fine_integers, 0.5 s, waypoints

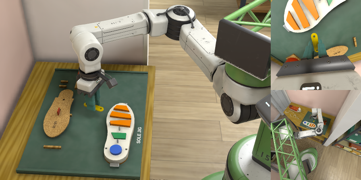R 538 -425 78, 1 0 -100, 93 37 0, 19. Base. Camera 1080 375 939, -52 -57 -64, -73 68 -1
53788,-42485,7835,17596,25966,35,1894,0,0,0

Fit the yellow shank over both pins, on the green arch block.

54245,-34949,8396,25150,18813,46,1504,32,1,-1
